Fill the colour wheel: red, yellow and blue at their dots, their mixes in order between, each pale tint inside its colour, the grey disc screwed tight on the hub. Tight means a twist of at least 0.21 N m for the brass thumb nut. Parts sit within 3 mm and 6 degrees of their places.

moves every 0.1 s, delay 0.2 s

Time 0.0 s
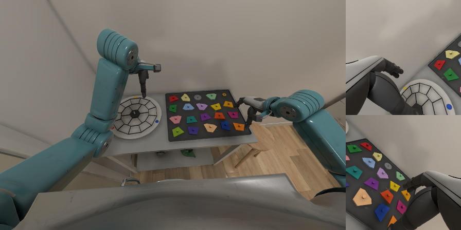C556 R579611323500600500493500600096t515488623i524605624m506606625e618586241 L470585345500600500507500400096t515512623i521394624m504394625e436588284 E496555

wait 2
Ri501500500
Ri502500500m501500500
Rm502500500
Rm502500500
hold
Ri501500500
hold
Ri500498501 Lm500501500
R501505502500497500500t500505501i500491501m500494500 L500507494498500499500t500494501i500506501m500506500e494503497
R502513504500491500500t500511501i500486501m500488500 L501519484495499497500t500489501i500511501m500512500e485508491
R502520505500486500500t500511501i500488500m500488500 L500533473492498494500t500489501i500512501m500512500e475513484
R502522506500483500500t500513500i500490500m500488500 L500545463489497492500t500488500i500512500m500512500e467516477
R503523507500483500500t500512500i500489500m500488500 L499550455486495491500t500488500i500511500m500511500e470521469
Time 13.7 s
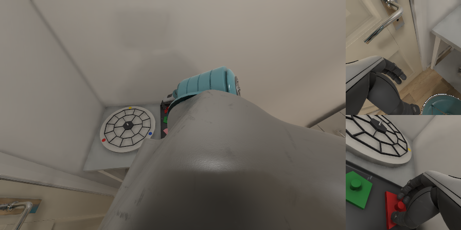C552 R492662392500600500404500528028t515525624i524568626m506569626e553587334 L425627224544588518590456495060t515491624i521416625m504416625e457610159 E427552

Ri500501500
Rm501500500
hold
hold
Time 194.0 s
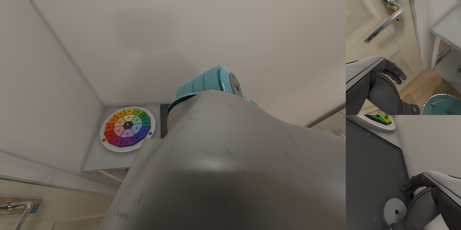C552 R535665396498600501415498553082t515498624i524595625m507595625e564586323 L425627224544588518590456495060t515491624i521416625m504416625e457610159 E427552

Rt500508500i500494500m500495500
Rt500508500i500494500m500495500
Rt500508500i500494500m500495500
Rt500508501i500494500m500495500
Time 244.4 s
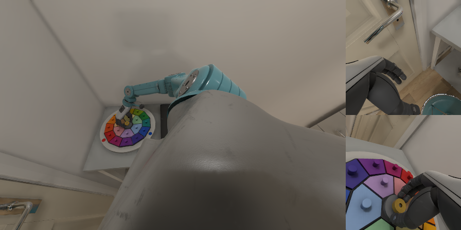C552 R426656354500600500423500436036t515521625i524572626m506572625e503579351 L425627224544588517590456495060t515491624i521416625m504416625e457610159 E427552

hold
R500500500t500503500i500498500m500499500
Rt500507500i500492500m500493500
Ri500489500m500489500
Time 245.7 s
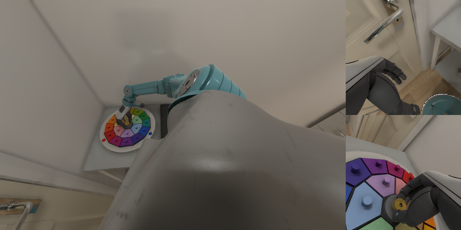C552 R426656354500600500425500434020t514530624i524565625m506565625e503579350 L425627224544588518590456495060t515491624i521416625m504416625e457610159 E427552

R500500500501513500500t504523492
R500500500500517500500t504522493i497488496m499489496
R500500500500518500500t504521493m499490496
R500500500500518500500t504520493i498489496
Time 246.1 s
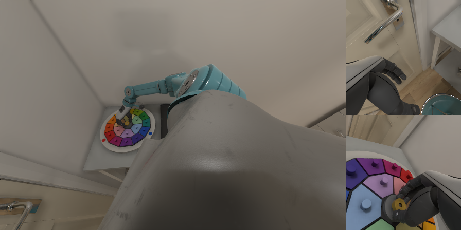C552 R426656355500600500417500444020t514529624i524565626m507565625e505579351 L425627224544588518590456495060t515491624i521416625m504416625e457610159 E427552

R500500500500519500500t504520494i498489497
R500500500500519500500t504521493
R500500500500518500500t505523492i498487496
R501500500500518500500m500490496
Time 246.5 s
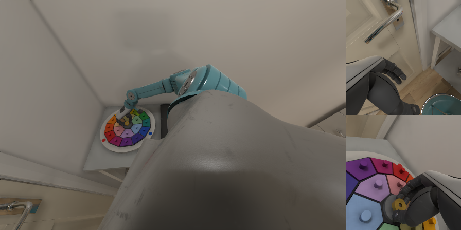C552 R426656354500600500405500468021t514529624i524565625m506564625e510577353 L425627224544588518590456495060t515491624i521416625m504416625e457610159 E427552

R500500500500518500500e505494503
R500500500500519500500t505526491i497485495m500488495
R500500500499519500500t506529489i497484495m499486494
R500500500499519500500t507531487i497483494m499485493
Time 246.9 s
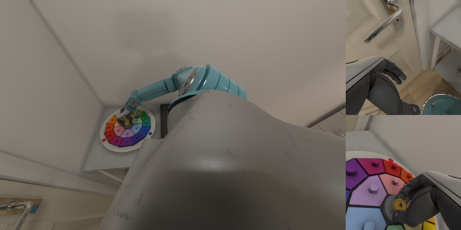C552 R426656354500600501400500493021t514529624i524564625m506565625e513575354 L425627224544588518590456495060t515491624i521416625m504416625e457610159 E427552

R500500500500519500500i497484494
R500500500501519500500t508530488
R500500501500519500500
R500500502500519500500
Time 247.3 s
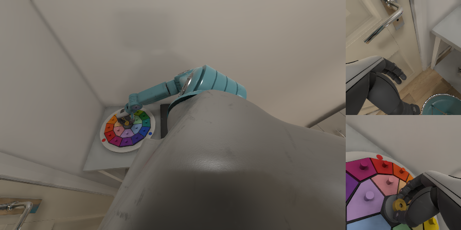C552 R426656354500600500402500520020t512529624i524563625m506565625e515577353 L425627224544588518590456495060t515491624i521416625m504416625e457610159 E427552

R501500503500519500500
R501500503501519500500i498487496
R501499503501519499500
R501499503501520499500
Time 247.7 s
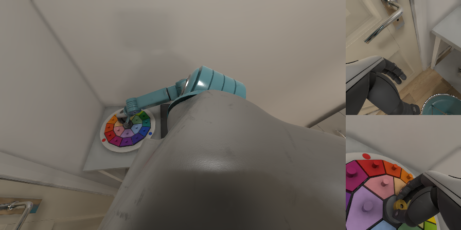C552 R426656354499600499410500545019t514530624i524562625m506566625e517583350 L425627224544588518590456495060t515491624i521416625m504416625e457610159 E427552

R502499504500520500500t507528490
R502499504500516500500t508527490i498489496
R502500504501511499500t508526490
R502500503501508499500t509525491i498491496m499484493
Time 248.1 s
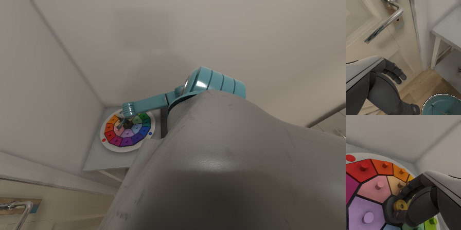C552 R425656354499600499425500566019t512530624i524561625m507567625e515588345 L425627224544588518590456495060t515491624i521416625m504416625e457610160 E427552

R502500503500507499500
R503500503500507499500t510524492i497492497
R500500500500499500500
hold
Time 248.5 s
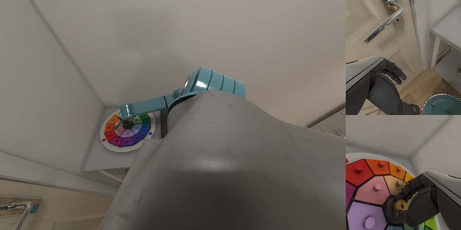C552 R425656353499600500432500574019t512530624i525560624m508567625e514591343 L425627224544588518590456495060t515491624i521416625m504416625e457610160 E427552

R501500501
hold
hold
Rt508520494i499493498m498487495
